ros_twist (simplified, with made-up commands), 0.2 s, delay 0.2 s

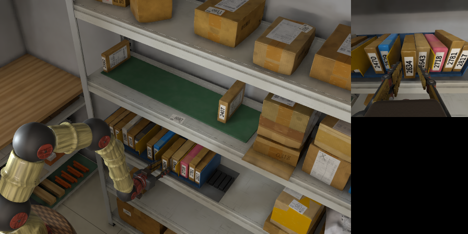R 729 -38 73, 94 4 -35, 4 -100 0, 43. Base. Camera -233 -797 1483, 61 43 -67, 58 -81 0

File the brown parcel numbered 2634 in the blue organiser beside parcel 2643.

twist: {linear: {x: -0.004, y: 0.000, z: -0.001}, angular: {x: 0.00, y: 0.00, z: 0.00}}
gripper: {position: 0.043}
cmd_vel: {linear: {x: 0.000, y: 0.000}, angular: {z: 0.00}}
